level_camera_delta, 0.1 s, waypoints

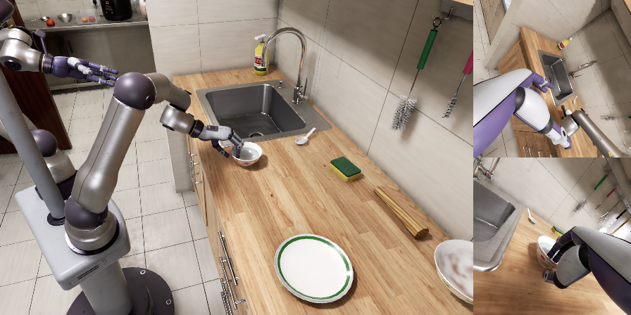R -13 696 916, 40 92 -1, 92 -40 -2, 26, tips 17 31 136, 25 74 137, 6 74 137, -14 75 134. L -443 426 988, 93 17 -32, -22 -44 -87, 106, tips 17 12 136, 28 -115 137, 5 -116 138, -18 -116 134. Camera 738, 0 62 79, 100 -1 0

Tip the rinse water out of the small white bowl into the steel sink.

R503506500500499500490t501504499i500498500m500499500r500500500 L500500500
